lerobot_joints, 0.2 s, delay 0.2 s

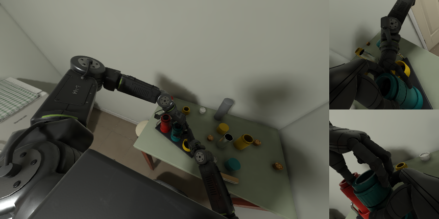R joints -4 8 -32 98 46 -22 35, 432 80 90, 6 94 -35, 100 -7 0, 51, tips 14 6 105, 20 69 105, 5 70 105, -9 36 47, -18 35 43. L joints 90 41 -121 105 111 -30 -47, 432 82 135, 0 1 -100, 2 100 1, 52, tips 14 -7 105, 20 -72 105, 5 -72 105, -8 -34 48, -18 -35 43. Torso joints 874. Base. Head 23 52. Camera 122 31 678, 57 24 -78, 39 -92 0
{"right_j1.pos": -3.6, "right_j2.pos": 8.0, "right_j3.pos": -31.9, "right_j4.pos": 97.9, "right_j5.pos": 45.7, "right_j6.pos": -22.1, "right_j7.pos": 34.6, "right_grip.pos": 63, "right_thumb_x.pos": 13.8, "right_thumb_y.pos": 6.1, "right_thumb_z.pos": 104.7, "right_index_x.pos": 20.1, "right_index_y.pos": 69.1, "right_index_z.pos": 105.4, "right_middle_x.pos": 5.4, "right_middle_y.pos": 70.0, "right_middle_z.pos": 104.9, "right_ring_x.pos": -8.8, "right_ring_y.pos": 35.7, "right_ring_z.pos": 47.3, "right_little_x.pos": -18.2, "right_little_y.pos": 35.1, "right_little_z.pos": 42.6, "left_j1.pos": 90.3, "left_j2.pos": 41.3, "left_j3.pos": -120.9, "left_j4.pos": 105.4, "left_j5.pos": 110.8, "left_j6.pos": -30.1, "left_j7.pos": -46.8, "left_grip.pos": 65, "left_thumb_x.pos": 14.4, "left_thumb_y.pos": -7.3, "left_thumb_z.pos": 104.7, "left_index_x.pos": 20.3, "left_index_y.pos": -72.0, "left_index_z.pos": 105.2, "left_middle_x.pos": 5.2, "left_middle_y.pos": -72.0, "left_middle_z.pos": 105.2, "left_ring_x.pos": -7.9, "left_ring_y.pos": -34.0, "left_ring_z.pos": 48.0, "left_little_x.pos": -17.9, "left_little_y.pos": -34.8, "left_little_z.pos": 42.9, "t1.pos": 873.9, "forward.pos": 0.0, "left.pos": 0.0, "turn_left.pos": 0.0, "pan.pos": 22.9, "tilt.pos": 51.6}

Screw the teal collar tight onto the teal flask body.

{"right_j1.pos": -3.6, "right_j2.pos": 8.3, "right_j3.pos": -32.0, "right_j4.pos": 98.0, "right_j5.pos": 46.0, "right_j6.pos": -22.1, "right_j7.pos": 34.6, "right_grip.pos": 45, "right_thumb_x.pos": 15.6, "right_thumb_y.pos": 38.9, "right_thumb_z.pos": 98.4, "right_index_x.pos": 19.0, "right_index_y.pos": 53.1, "right_index_z.pos": 103.2, "right_middle_x.pos": 5.7, "right_middle_y.pos": 55.5, "right_middle_z.pos": 101.3, "right_ring_x.pos": -9.0, "right_ring_y.pos": 35.9, "right_ring_z.pos": 47.3, "right_little_x.pos": -17.9, "right_little_y.pos": 35.1, "right_little_z.pos": 42.6, "left_j1.pos": 82.7, "left_j2.pos": 30.3, "left_j3.pos": -109.3, "left_j4.pos": 85.9, "left_j5.pos": 125.0, "left_j6.pos": -66.7, "left_j7.pos": -97.9, "left_grip.pos": 47, "left_thumb_x.pos": 13.8, "left_thumb_y.pos": -29.7, "left_thumb_z.pos": 101.4, "left_index_x.pos": 19.0, "left_index_y.pos": -58.6, "left_index_z.pos": 104.3, "left_middle_x.pos": 5.3, "left_middle_y.pos": -58.9, "left_middle_z.pos": 103.1, "left_ring_x.pos": -8.9, "left_ring_y.pos": -34.9, "left_ring_z.pos": 47.3, "left_little_x.pos": -17.7, "left_little_y.pos": -34.9, "left_little_z.pos": 42.7, "t1.pos": 874.1, "forward.pos": 0.0, "left.pos": 0.0, "turn_left.pos": 0.0, "pan.pos": 22.9, "tilt.pos": 51.6}
